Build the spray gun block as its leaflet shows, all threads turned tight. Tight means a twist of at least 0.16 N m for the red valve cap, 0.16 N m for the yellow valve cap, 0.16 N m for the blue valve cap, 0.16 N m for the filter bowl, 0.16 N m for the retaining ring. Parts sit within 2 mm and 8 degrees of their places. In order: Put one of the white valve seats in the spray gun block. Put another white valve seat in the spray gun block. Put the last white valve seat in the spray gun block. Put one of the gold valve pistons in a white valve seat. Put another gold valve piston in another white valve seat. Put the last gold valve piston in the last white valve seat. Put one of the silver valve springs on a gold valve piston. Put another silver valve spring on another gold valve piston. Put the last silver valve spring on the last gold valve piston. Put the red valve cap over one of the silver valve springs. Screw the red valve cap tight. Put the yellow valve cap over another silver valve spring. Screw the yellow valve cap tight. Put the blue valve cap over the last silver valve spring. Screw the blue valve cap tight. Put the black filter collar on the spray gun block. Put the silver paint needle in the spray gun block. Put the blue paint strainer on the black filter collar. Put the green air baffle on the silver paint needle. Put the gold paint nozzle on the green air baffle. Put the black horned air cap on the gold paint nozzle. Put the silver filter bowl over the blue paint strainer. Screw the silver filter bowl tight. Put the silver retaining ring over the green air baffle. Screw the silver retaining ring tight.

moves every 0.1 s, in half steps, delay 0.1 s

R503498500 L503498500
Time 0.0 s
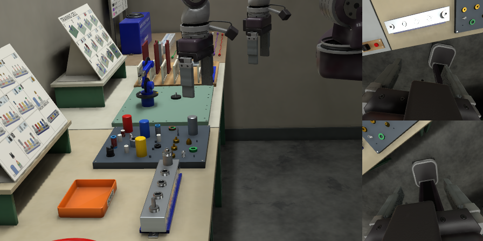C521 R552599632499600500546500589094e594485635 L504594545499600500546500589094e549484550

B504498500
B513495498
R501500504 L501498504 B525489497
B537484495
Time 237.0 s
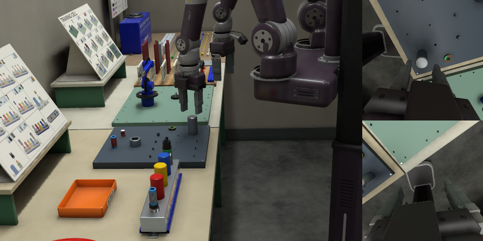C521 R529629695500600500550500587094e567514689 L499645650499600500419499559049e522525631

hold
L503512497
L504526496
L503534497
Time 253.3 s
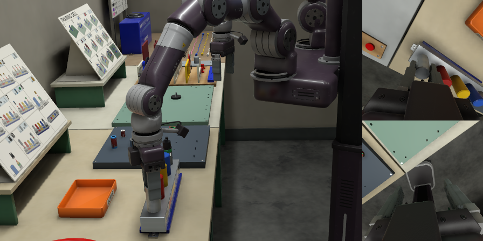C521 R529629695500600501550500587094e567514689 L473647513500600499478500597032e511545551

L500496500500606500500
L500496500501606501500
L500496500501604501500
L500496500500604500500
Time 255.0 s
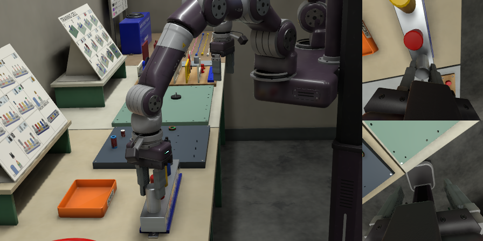C521 R529629695500600501550500587094e567514689 L473647513500600500587500451032e511545551

hold
hold
L504498502500482500500
L504498502500454500500
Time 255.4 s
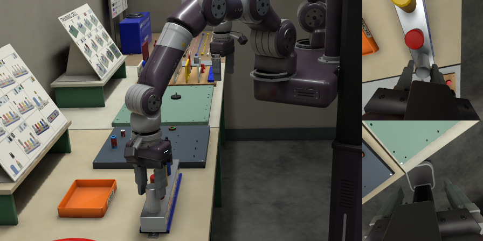C521 R529629695500600501550500587094e567514689 L473647513500600500587500451040e511545551

L503498500500428500500
L503498500500410500500
L501498501500400500500
L501498501500396500500
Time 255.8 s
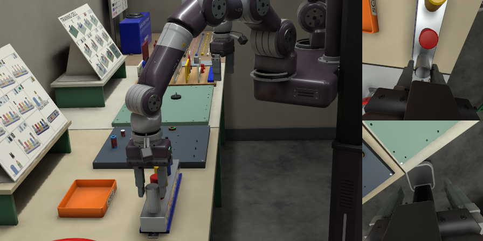C521 R529629695500600501550500587094e567514689 L473647512500600500600500497040e511545550

L501498501500394500500
L504498502500396500500
L504498502500396500500
L501496501499396499500
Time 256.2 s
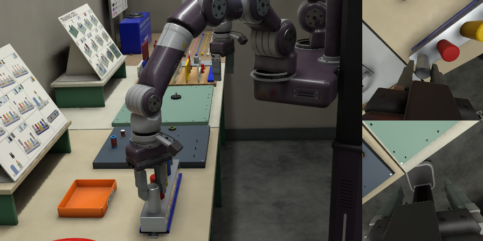C521 R529629695500600501550500587094e567514689 L473647512499600500567500574040e511545550

L501496501499396499500
L501498501500396500500
L503498500500396500500
L503498500500396500500
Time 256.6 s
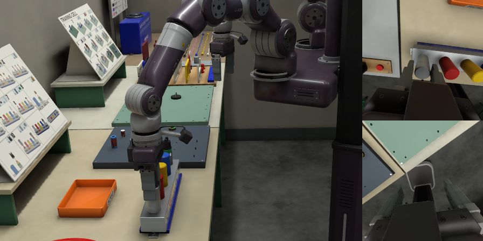C521 R529629695500600501550500587094e567514689 L473647513500600500506500600040e511545550

L501498501499396501500
L501498501499396501500
L501496501500396500500
L503498500500396500500
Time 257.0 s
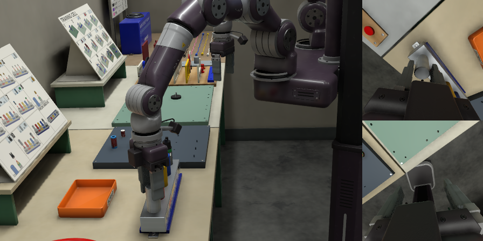C521 R529629695500600501550500587094e567514689 L473647512499600500435500576040e511545551

L504498502500396500500
L504498502500396500500
L501496501500396500500
L501498501500396500500
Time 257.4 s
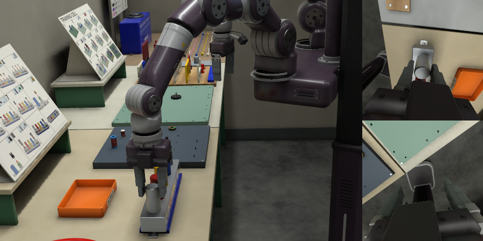C521 R529629695500600501550500587094e567514689 L473647512500600500400500499040e511545550

L501498501499396501500
L503498500499396501500
L501496501500406500500
L501498501500428500500
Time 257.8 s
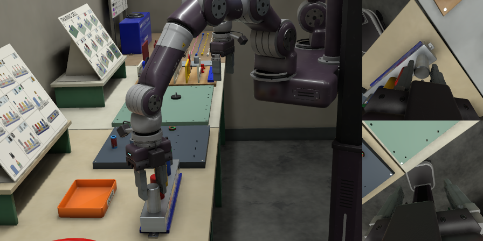C521 R529629695500600501550500587094e567514689 L473647512499600500423499436040e511545550

L501498501500454500500
L503498500500480500500
hold
hold
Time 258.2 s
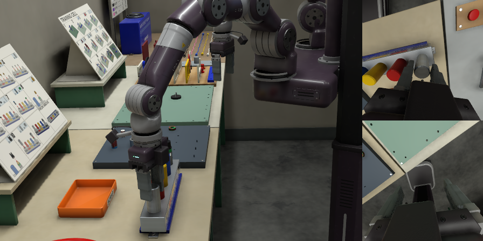C521 R529629695500600501550500587094e567514689 L473647512500600500451500413040e511545550

L503498503500500500460
hold
hold
hold
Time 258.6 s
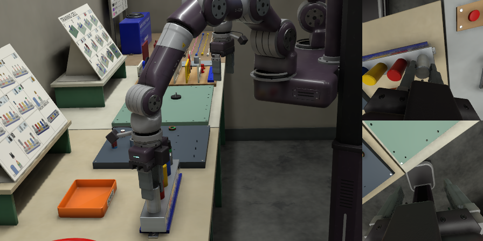C521 R529629695500600501550500587094e567514689 L473647513500600500452500413032e511545550

L501496499499518501500
L501496499499546501500
L501498499500572500500
L500496500500592500500
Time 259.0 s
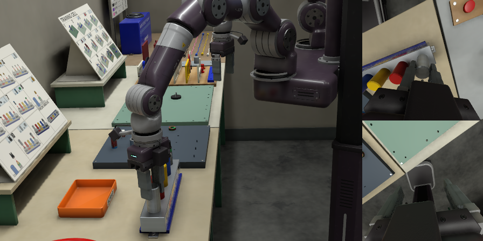C521 R529629695500600501550500587094e567514689 L473647513500600500434500425032e511545550

L500496500500602500500
L500496500501604501500
L501496499501604501500
L501496499500604500500
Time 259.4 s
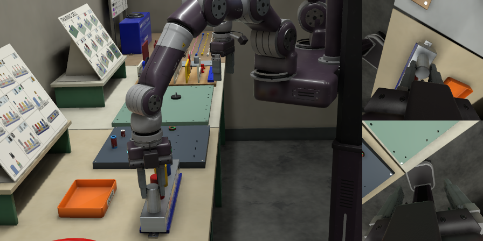C521 R529629695500600501550500587094e567514689 L473647513500600500400500500032e511545550

L500496500500604500500
L500496500500604500500
L500496500500604500500
L500496500501606501500
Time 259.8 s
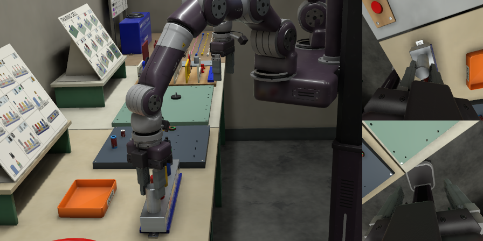C521 R529629695500600501550500587094e567514689 L473647513500600500421500562032e511545551

L500496500501606501500
L500496500500606500500
L500496500500606500500
L500496500500604500500
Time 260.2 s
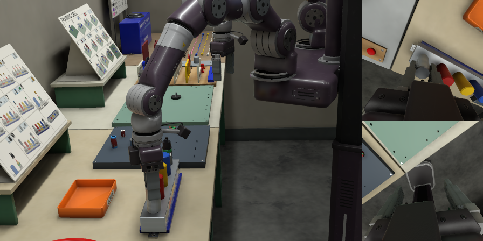C521 R529629695500600501550500587094e567514689 L473647513500600500497500600032e511545551

L500496500501604499500
L500496500501604499500
L500496500500604500500
L500496500501604501500
